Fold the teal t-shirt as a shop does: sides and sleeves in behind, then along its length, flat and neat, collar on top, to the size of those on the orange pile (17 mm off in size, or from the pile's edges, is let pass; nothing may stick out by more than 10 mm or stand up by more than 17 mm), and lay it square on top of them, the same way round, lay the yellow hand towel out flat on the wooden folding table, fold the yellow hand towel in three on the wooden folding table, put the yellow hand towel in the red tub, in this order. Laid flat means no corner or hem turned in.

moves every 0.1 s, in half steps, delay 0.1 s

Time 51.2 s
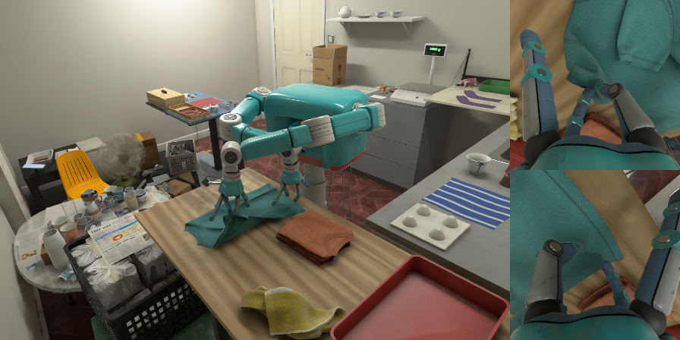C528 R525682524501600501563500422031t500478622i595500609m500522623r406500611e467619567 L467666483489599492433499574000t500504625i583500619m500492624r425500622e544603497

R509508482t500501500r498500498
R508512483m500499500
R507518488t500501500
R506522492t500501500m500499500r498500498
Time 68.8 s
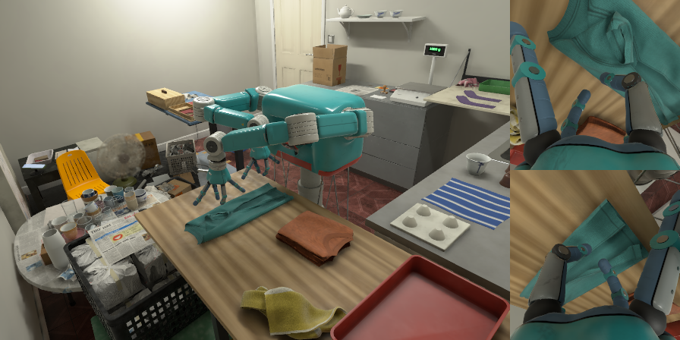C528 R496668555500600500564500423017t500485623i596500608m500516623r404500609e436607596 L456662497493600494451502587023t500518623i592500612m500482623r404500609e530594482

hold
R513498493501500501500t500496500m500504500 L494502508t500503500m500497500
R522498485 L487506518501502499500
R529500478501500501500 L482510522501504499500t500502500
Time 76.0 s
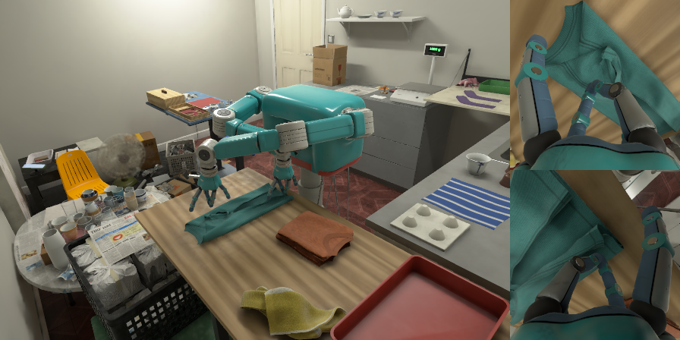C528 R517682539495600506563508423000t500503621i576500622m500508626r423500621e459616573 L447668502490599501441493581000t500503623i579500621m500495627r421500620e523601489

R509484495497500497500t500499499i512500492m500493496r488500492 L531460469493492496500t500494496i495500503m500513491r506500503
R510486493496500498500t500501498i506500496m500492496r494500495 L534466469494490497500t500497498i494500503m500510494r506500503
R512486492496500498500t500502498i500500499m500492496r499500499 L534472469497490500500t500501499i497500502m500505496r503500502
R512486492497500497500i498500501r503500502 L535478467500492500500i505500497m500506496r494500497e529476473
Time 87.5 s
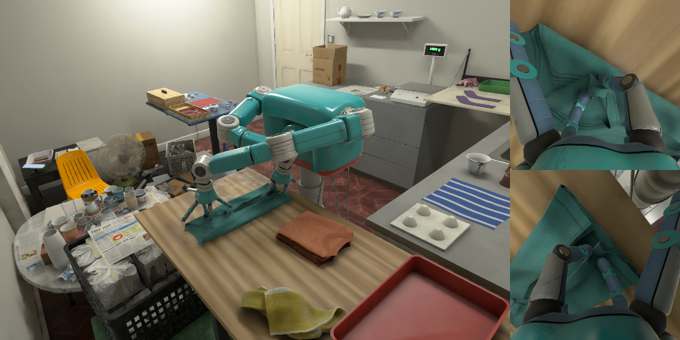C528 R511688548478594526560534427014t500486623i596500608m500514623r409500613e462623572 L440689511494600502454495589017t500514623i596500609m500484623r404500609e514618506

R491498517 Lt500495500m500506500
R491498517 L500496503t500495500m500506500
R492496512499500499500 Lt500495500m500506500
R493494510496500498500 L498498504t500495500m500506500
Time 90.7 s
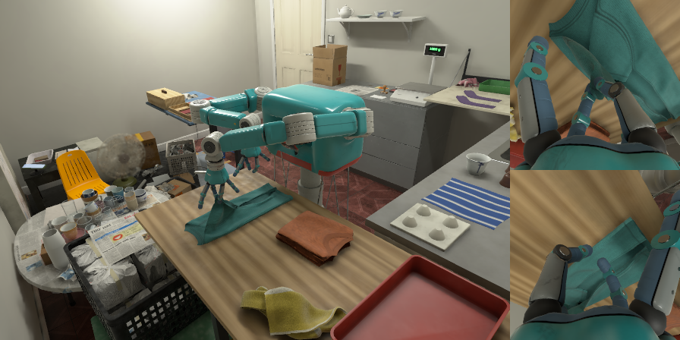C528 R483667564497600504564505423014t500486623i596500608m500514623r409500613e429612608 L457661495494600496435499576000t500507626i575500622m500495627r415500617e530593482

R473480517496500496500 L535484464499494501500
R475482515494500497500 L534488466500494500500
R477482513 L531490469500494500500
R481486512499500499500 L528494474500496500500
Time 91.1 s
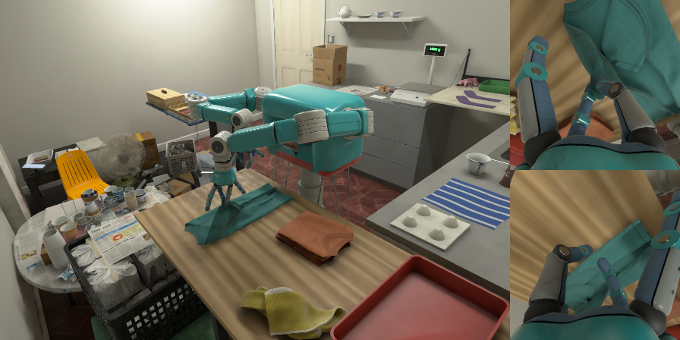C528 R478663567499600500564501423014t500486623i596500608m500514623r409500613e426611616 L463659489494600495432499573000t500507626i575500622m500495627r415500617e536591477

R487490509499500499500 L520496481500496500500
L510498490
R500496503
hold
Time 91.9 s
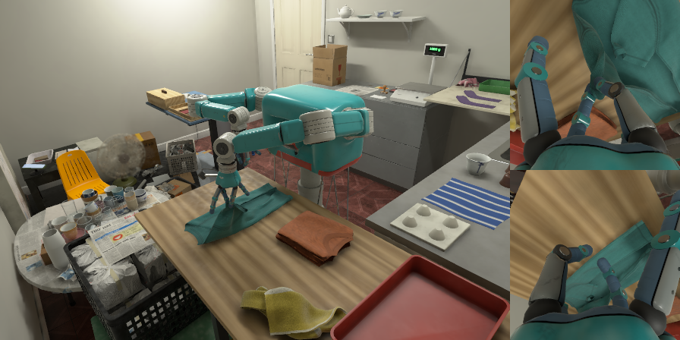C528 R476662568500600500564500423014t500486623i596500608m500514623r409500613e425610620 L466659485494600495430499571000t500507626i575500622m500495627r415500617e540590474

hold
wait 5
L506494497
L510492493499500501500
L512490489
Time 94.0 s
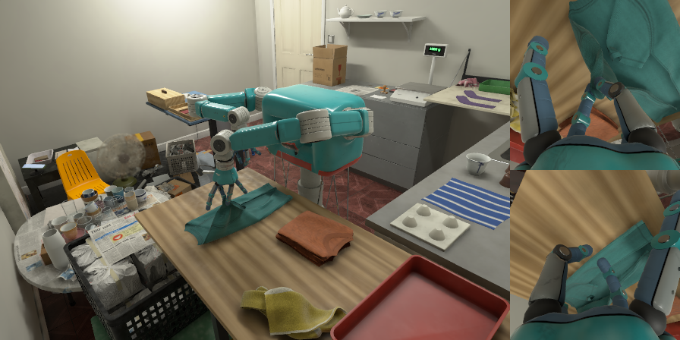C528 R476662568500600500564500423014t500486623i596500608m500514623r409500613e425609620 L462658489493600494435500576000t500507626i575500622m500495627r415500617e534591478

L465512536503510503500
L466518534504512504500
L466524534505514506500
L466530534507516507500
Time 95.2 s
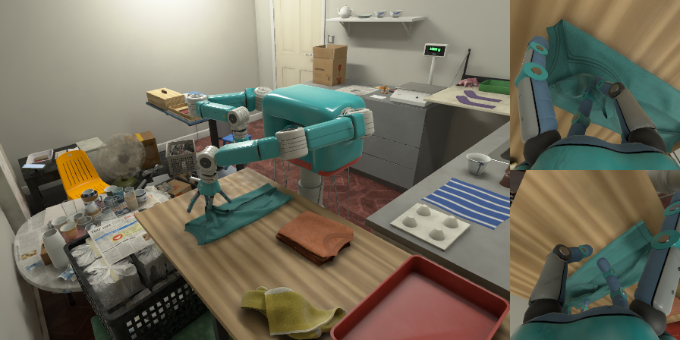C528 R476662568500600500564500423014t500486623i596500608m500514623r409500613e425609620 L443677507483598510460484590000t500507626i575500622m500495627r415500617e522609489

L491528508505510506500
L496524507504508504500
L497520506504506504500
L498510504503504503500
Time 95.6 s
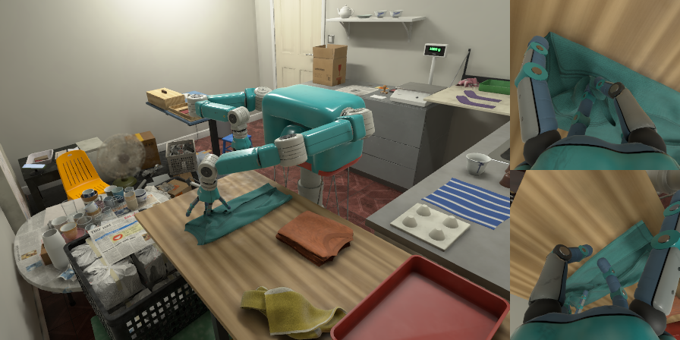C528 R476662568500600500564500423014t500486623i596500608m500514623r409500613e425610620 L441684509480597516468478592000t500507626i575500622m500495627r415500617e522616490

hold
L501496501
hold
hold
hold
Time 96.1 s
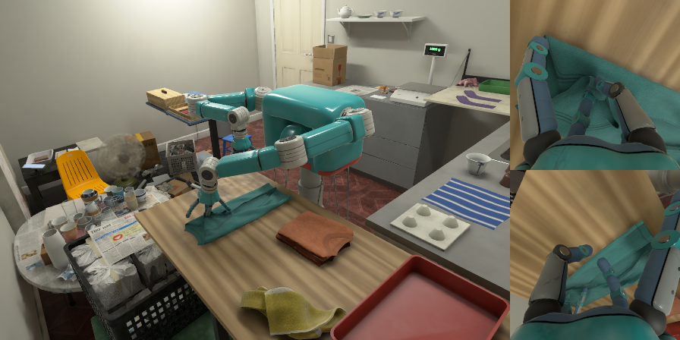C528 R476662568500600500564500423014t500486623i596500608m500514623r409500613e425610620 L441685509479596517469477592000t500507626i575500622m500495627r415500617e522616490

hold
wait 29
L499498501503502503500
L497500503505504506500
L497502503507504507500
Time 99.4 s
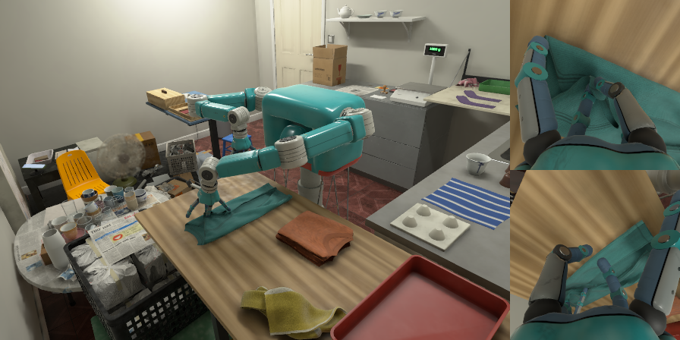C528 R476662568500600500564500423014t500486623i596500608m500514623r409500613e425610620 L440685509479596518470476592000t500507626i575500622m500495627r415500617e522616490

L497502506508504509500
L497502506508504509500
L496502504507502507500
hold
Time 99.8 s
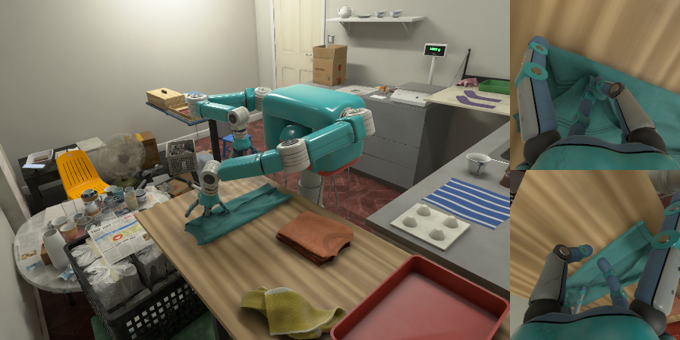C528 R476662568500600500564500423014t500486623i596500608m500514623r409500613e425610620 L439686510473593524474469592000t500507626i575500622m500495627r415500617e524619488

L501498501501500501500
hold
hold
hold
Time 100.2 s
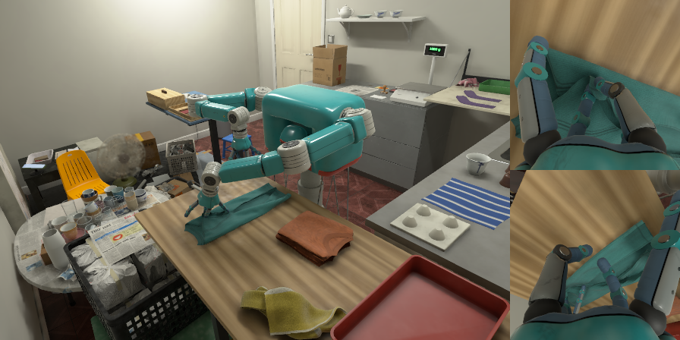C528 R476662568500600500564500423014t500486623i596500608m500514623r409500613e425610620 L439686511472593525475467591000t500507626i575500622m500495627r415500617e524619487

R507498493t500497500m500503500
R515498486t500492500m500508500 L500496503t500475480i505500498m500538469r498500499
R519500479 Lt500494493i512500494m500516487r495500496
R521502478 L498496504t500511498i519500488m500491495r490500492
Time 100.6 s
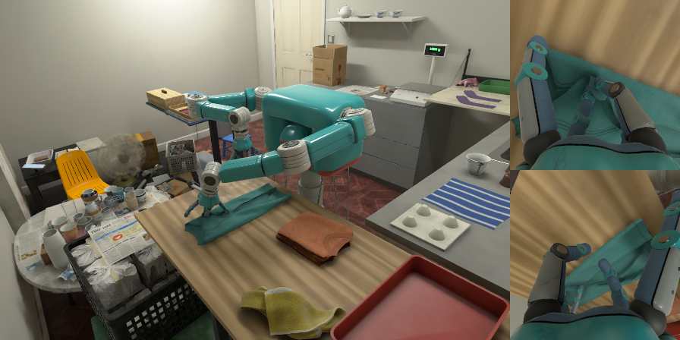C528 R478662566500600500564500423022t500482623i596500608m500517623r409500613e426610618 L439686511472593525475468591000t500507626i577500621m500495627r414500617e524619487

R525502477 Lt500511498m500482497r490500492
R526504475 L500496506t500512499i510500492m500482496
R529506473 L498490507499502499500t500506499i505500495m500487499
R531506474 L495482510497502497500t500502500m500496500
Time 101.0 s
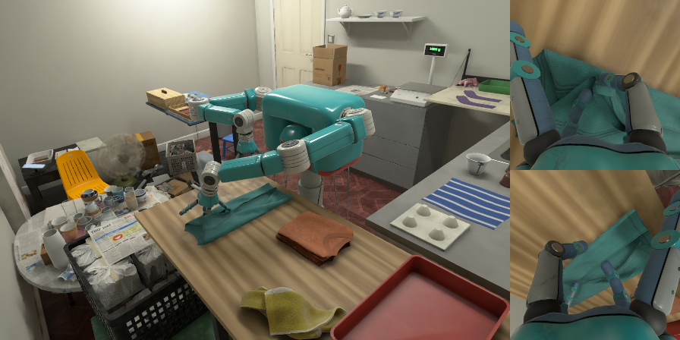C528 R483664560500600500564500423029t500478623i596500608m500521623r409500613e428611610 L438686511472593525475468591023t500519623i594500610m500482622r405500610e523619488

R533508474499502499500 L495476510496500496500t500499500m500501501
R533510474 L500472508494500497500
R533510474500500500500 L503470506493500496500i501500500
R535512476 L506470503490500493500i500500501
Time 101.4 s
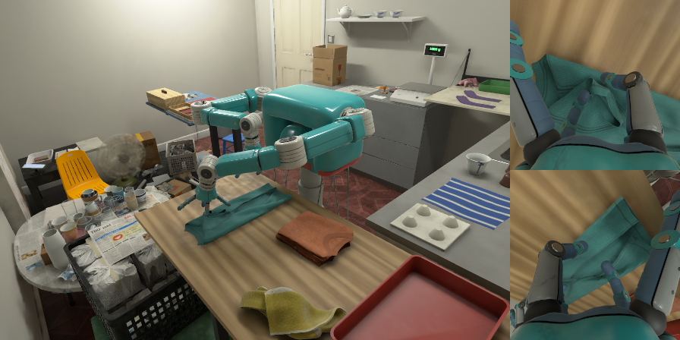C528 R489666555500600500563500422030t500478623i596500608m500521623r409500613e432613602 L437681513475594522475471592025t500519623i596500608m500481623r404500609e522617490

R536512477 L508470503488502492500i500500501
R535512479 L513470502488502492500
R533514480 L517470498490502493500
R533518483 L519472494490502493500i501500499
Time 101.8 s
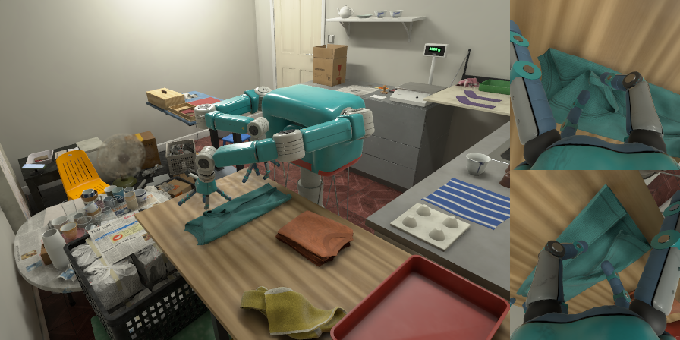C528 R497670549500600500563500422030t500478623i596500608m500521623r409500613e439615592 L440675513481597514474481595024t500519623i595500610m500481623r404500609e520610492

R533518486 L523474492489502494500
R529518487 L526476490489502494500e506466492
R527516488 L529480487490502493500
R524516491 L527480485492502494500
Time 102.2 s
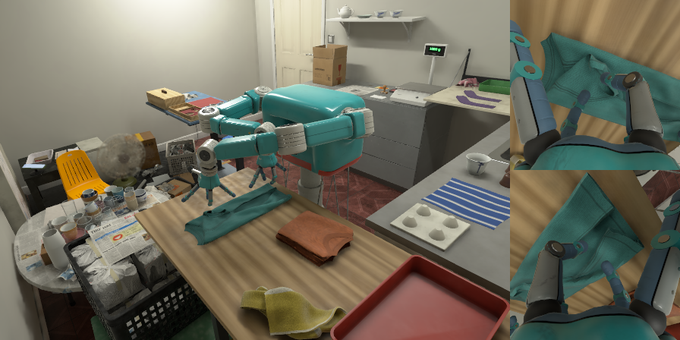C528 R504674546500600500563500422030t500478623i596500608m500521623r409500613e444618587 L445670510486599506475490596024t500519623i595500610m500481623r404500608e522603490

R521514494 L526486487493502496500
R517510495 L523488489493500496500
R511504498 L514492495
hold
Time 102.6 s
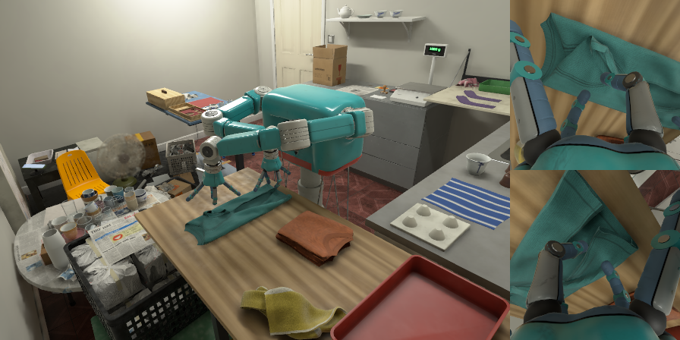C528 R507677544500600500563500422030t500478623i596500608m500522623r409500613e446619584 L449668508489599502475495597024t500519623i595500610m500481623r404500608e524600488

R501498501
L501498501
R501498501
R497500500504500504500
R494502497511500509500
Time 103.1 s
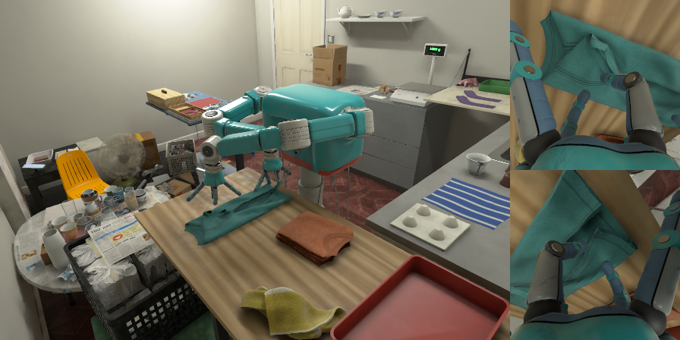C528 R507677544500600500563500422030t500478623i596500608m500522623r409500613e446620584 L449668507489599502475495597024t500519623i595500610m500481623r404500608e524600488

R492506494517500512500
R492512494519500515500
R493516496519498518500
R496520498519498518500
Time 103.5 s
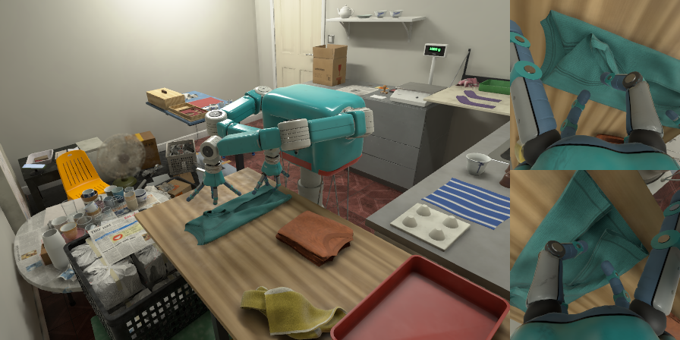C528 R505679543490599513562516424030t500478623i596500608m500522623r409500613e451619580 L449668507489599502475495597024t500519623i595500610m500481623r404500608e524600488

R499522499518500513500
R501524501514500512500
R503524503510500510500
R506520503505500506500
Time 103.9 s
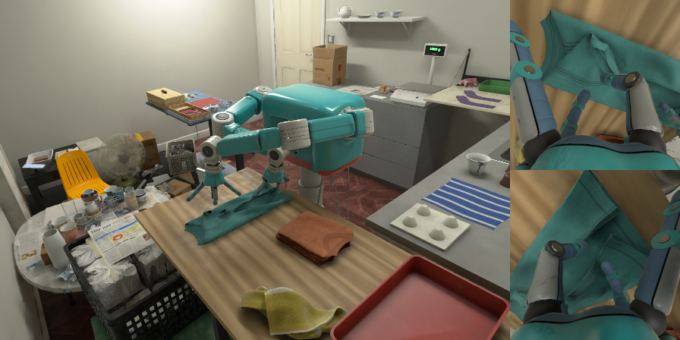C528 R504685543480595524561532427030t500478623i596500608m500522623r409500613e458620575 L449668507489599502475495597024t500519623i595500610m500481623r404500608e524600488

R506510503
R507502504
R510498505500500500500
R511498506
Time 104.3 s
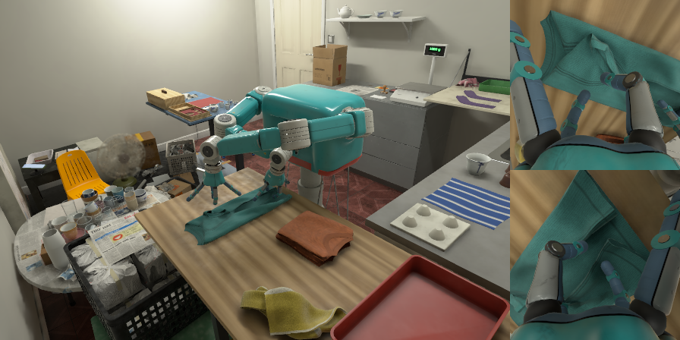C528 R505687544479594526560534427030t500478623i596500608m500521623r409500613e460622573 L449668507489599502475495597024t500519623i595500610m500481623r404500608e524600488

R512498508
R514498509
R515498508
R514498506
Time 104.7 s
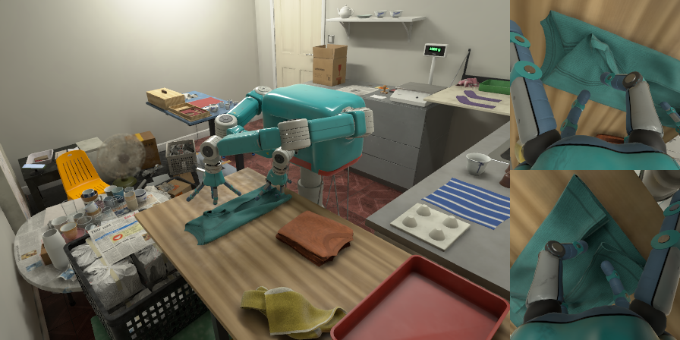C528 R508687546478594526560534427030t500478623i596500608m500521623r409500613e461622573 L449668507489599502475495597024t500519623i595500610m500481623r404500608e524600488

R512498508
R510498507
R510498507
R510498505
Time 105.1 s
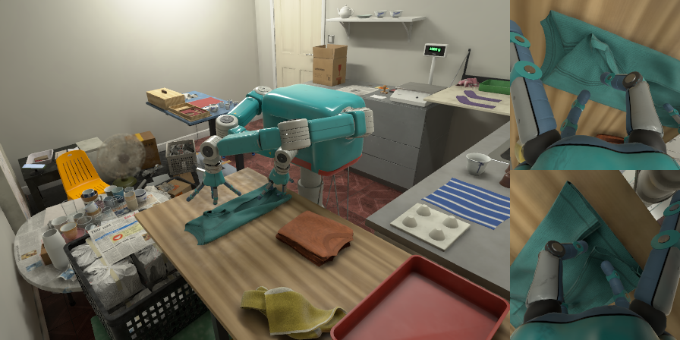C528 R510687547479594526560534427030t500478623i596500608m500521623r409500613e462623573 L449668507489599502475495597024t500519623i595500610m500481623r404500608e524600488

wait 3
R501498501
R501500501
R501502501
R501504501
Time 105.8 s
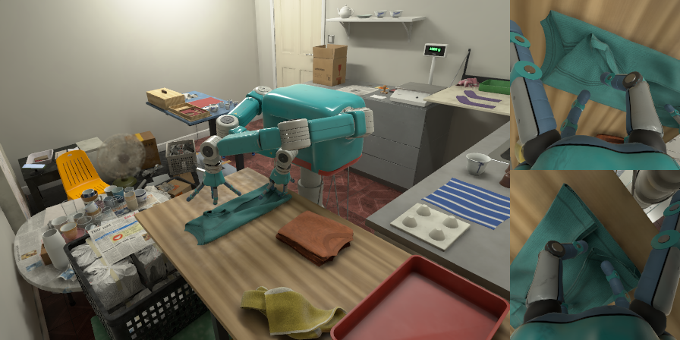C528 R510688547479594526560534427029t500478623i596500608m500521623r409500613e462623572 L449668507489599502475495597024t500519623i595500610m500481623r404500608e524600488

hold
hold
hold
R506498503m500501500
R507498504
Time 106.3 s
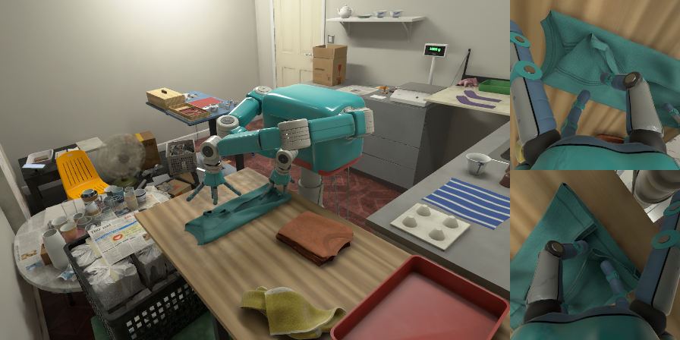C528 R510688547479594526560534427029t500478623i596500608m500521623r409500613e463623572 L449668507489599502475495597024t500519623i595500610m500481623r404500608e524600488

R508498506e504494496
R510498507m500502500
R511498506
R510496505m500502501
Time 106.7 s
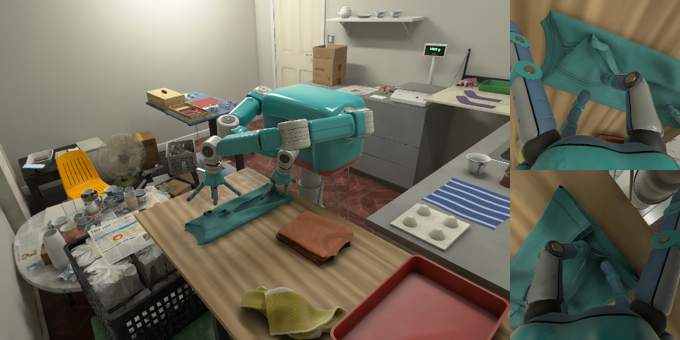C528 R512688548479594526560534427029t500478623i596500608m500521623r409500613e463623572 L449668507489599502475495597024t500519623i595500610m500481623r404500608e524600488

R508496506
R508498506
R510498507
R508498506
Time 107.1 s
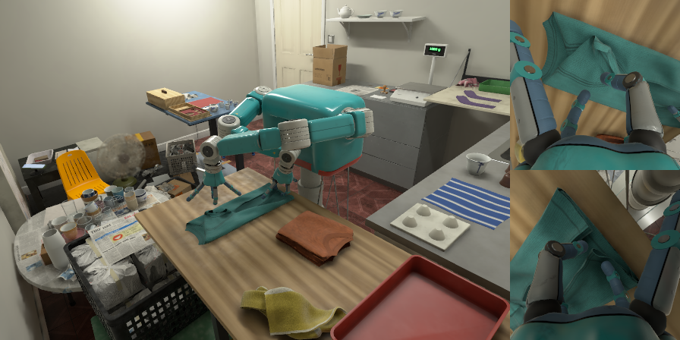C528 R514688549479594526560534427030t500478623i596500608m500522623r409500613e464623571 L449668507489599502475495597024t500519623i595500610m500481623r404500608e524600488

R507498504
hold
hold
hold
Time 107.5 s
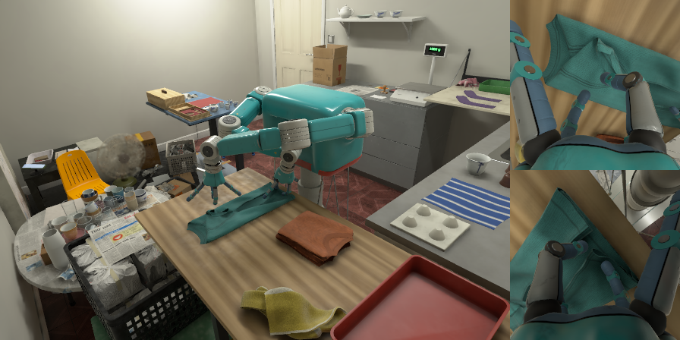C528 R515688550479594526560534427030t500478623i596500608m500522623r409500613e465623571 L449668507489599502475495597024t500519623i595500610m500481623r404500608e524600488

hold
R500492500499500499500 L517492492500498500500t500503500m500497500
R497484500496500496500 L533486483500494497500
R497480500493500496500 L546484476499490496500
R496478501493500496500m500499500 L552484476500490494500
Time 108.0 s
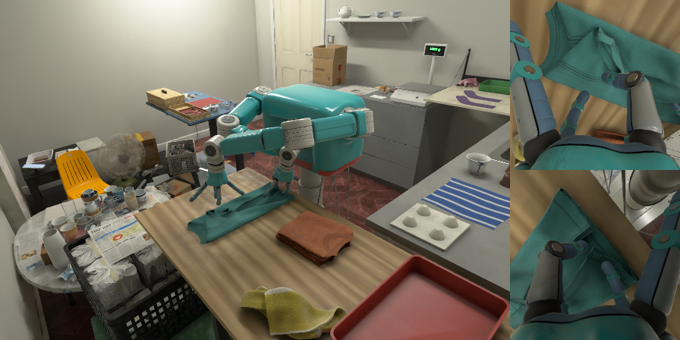C528 R514686549481595524561530427031t500478623i596500608m500522624r409500613e462622572 L455667504491600501471496596029t500521623i595500610m500479623r404500608e528597483

R494476503492500494500 L557482477500488494500
R493476504492500494500 L565482475500486494500
R493478507492500494500 L567484478500486494500
R490478510490500493500 L569486483499486493500
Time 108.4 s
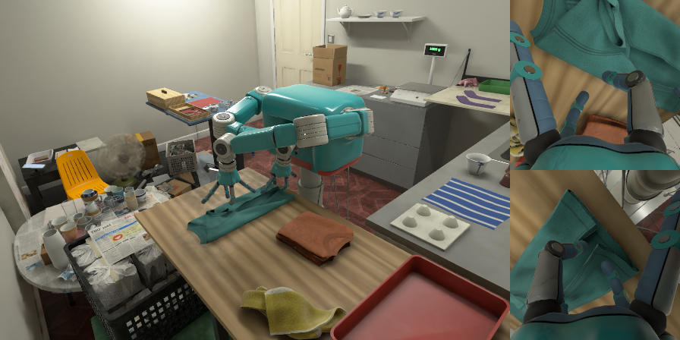C528 R513682550485597519562524425030t500478623i596500608m500522623r409500613e459620574 L466664499494600501463497593030t500522623i595500610m500478623r404500608e535594476

R487478512490500493500 L568488488499484493500
R485476514490500493500 L567490492499484493500
R484478515492500491500 L564494498500486494500
R482478516492500491500 L562496505503486497500
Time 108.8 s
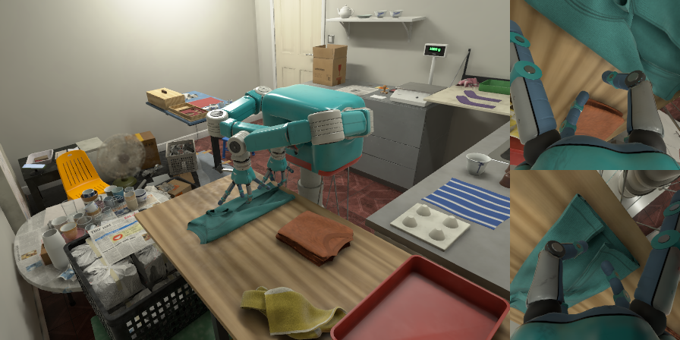C528 R510678552490599511563515424029t500478623i596500608m500521623r409500613e452618579 L481662496499600500453499588030t500522623i595500610m500478623r404500608e545589470

R480480519490500493500 L563500515503488500500e543482482
R478480520490500493500 L567502522503490500500
R478482520492500494500 L568502532504490502500
R477486522492500494500 L568504538503490503500
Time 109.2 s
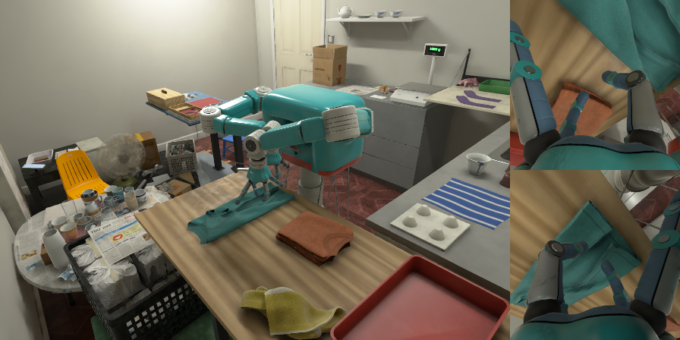C528 R505673556497600504564505423029t500478623i596500608m500521623r409500613e442617588 L496663501498600502445497583030t500522623i595500610m500478623r404500608e557585465

R478488523492500494500 L568508543503492503500
R478488523492500494500 L562508549503492500500
R478490523493500493500 L556508549503492500500
R479492522495500494500 L551508546503492500500e504492502
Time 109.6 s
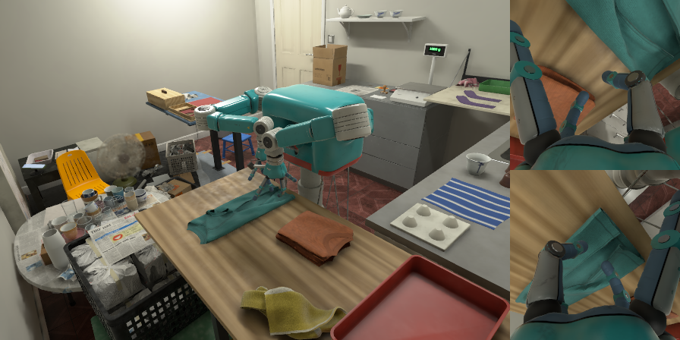C528 R500671561502600498564497423029t500478623i596500608m500521623r409500613e435617597 L510665511497600504440495580030t500522623i595500610m500478623r404500608e562584463

R482494519496500496500 L542508542501494501500e500490503
R488494517494500497500 L534508537501496501500
R494496511 L520504522
hold
